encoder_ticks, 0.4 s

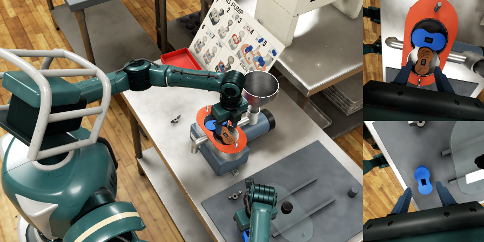R joints 81 61 -92 106 -97 82 -34, 438 -290 81, 0 0 -100, 98 -18 0, 58. L joints 83 3 -72 58 75 -101 -41, 555 4 171, 0 0 -100, 100 -6 0, 52. Torso joints 384. Base. Camera 23 -556 1172, 33 52 -79, 85 -53 0
2971,2740,1004,3256,947,2979,1666,58,2994,2085,1225,2710,2900,903,1584,52,384,0,0,2048

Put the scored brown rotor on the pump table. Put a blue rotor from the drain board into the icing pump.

2938,2731,992,3242,922,2938,1660,58,2969,2091,1204,2717,2892,937,1598,48,385,0,0,2048
